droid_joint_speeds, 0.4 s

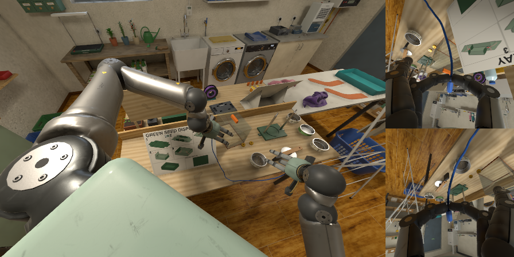R joints 5 20 -23 132 16 -97 -74, 527 -194 310, 60 -4 -80, 5 100 -1, 0, tips 0 -13 129, 23 87 140, 0 6 132, -23 88 141. L joints 88 49 -97 132 -71 -40 75, 513 157 320, 57 -11 -82, 7 99 -9, 0, tips 0 12 129, 23 -78 145, 0 -6 131, -23 -78 145. Torso joints 916. Base. Camera 121 41 837, 53 34 -78, 53 -85 0

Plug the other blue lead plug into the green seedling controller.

[0.01, -0.01, 0.01, -0.02, 0.00, 0.00, -0.01, 1.00, 0.000, 0.000, 0.000, 0.000, 0.000, 0.000, 0.000, 0.000, 0.000, 0.000, 0.000, 0.000, 0.00, 0.00, 0.00, -0.02, 0.01, 0.01, -0.02, 1.00, 0.000, 0.000, 0.000, 0.000, 0.000, 0.000, 0.000, 0.000, 0.000, 0.000, 0.000, 0.000, 0.000, -0.280, 0.102, -0.105]
